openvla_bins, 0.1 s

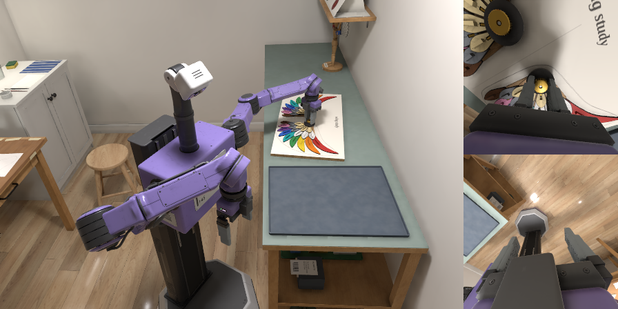R 14 198 983, 7 80 59, -56 52 -64, 94. L 405 -178 1870, 7 80 59, 61 44 -66, 26. Base. Camera 1893, -6 -80 -59

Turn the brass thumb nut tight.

128 128 128 128 128 128 255 128 128 128 131 161 153 61 128 128 128
